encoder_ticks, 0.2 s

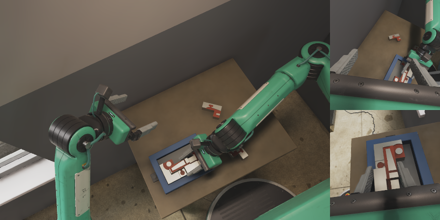R joints 82 9 -93 115 -117 45 23, 383 223 72, 0 73 -68, 100 0 0, 50. L joints 68 59 -25 109 -69 94 -18, 525 291 341, 25 -66 -70, -94 -34 -1, 110. Torso joints 571. Camera 224 278 981, 39 -8 -92, -43 -89 -10
2976,2148,990,3356,719,2563,2315,50,2827,2723,1760,3283,1265,3119,1845,110,571

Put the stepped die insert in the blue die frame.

2971,2150,988,3356,714,2559,2313,38,2827,2723,1760,3284,1265,3119,1845,110,571
